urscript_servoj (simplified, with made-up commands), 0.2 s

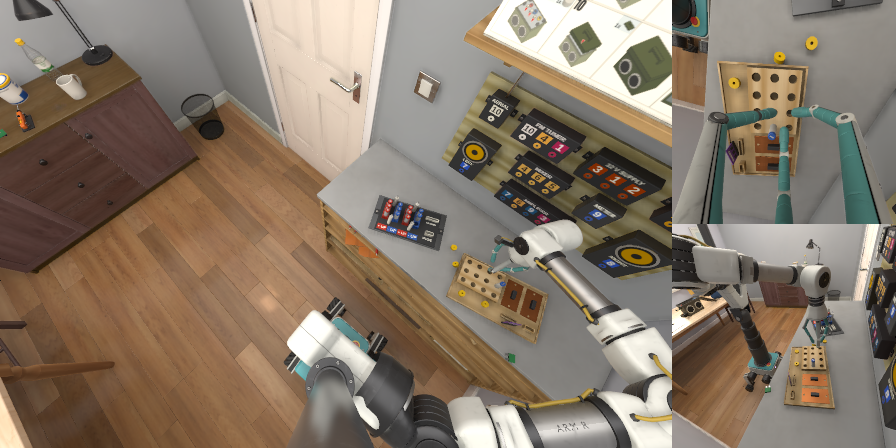R joints 115 44 -124 105 102 -69 71, 592 -248 120, 1 0 -100, 95 -30 1, 27, tips 0 -20 199, 17 10 199, -17 10 199. Torso joints 363. Base. Camera 50 30 1045, 31 26 -92, 63 -77 -1
servoj([2.0097, 0.7757, -2.1706, 1.8253, 1.7760, -1.2102, 1.2348])
rq_move(216)
set_thumb([0.000, -0.020, 0.199])
set_index([0.017, 0.010, 0.199])
set_middle([-0.017, 0.010, 0.199])
set_torso([0.363])
set_base([0.000, 0.000, 0.0000])

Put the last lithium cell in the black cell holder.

servoj([1.9803, 0.8979, -2.1612, 1.8297, 1.7225, -1.2386, 1.0716])
set_thumb([0.000, -0.019, 0.199])
set_torso([0.362])
